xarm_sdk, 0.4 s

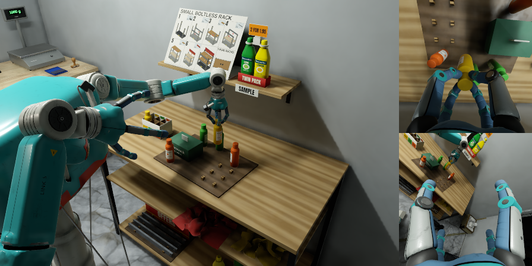R 374 -33 559, 31 83 -46, 94 -33 4, 126, tips 0 -73 123, 72 0 123, 0 72 123, -72 0 123. L 405 628 212, 2 0 -100, -92 -39 -2, 19, tips 0 16 122, 17 0 122, 0 -16 122, -15 0 122. Base. Camera 675 -564 905, -25 81 -52, 96 28 -1
right.set_servo_cartesian([373.6, -32.6, 559.3, 174.5, -62.7, 75.6])
right.set_gripper_position(850)
right.move_thumb(0.0, -72.6, 123.2)
right.move_index(72.4, 0.0, 123.3)
right.move_middle(0.0, 72.4, 123.3)
right.move_ring(-72.4, 0.0, 123.3)
left.set_servo_cartesian([404.9, 627.9, 212.0, -179.0, -0.3, -67.3])
left.set_gripper_position(130)
left.move_thumb(0.0, 16.5, 121.8)
left.move_index(17.2, 0.0, 122.0)
left.move_middle(0.0, -16.2, 122.0)
left.move_ring(-15.5, 0.0, 122.0)
base.move(0.0, 0.0, 0.0)

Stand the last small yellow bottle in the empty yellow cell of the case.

right.set_servo_cartesian([373.1, -32.6, 559.6, 174.4, -62.7, 75.7])
left.set_servo_cartesian([320.1, 665.1, 252.2, -179.2, -0.5, -67.3])
left.set_gripper_position(29)
left.move_thumb(0.0, -2.5, 109.8)
left.move_index(-10.8, 0.0, 103.0)
left.move_middle(0.0, 12.8, 102.0)
left.move_ring(12.5, 0.0, 103.0)
base.move(0.1, 0.0, 0.0)
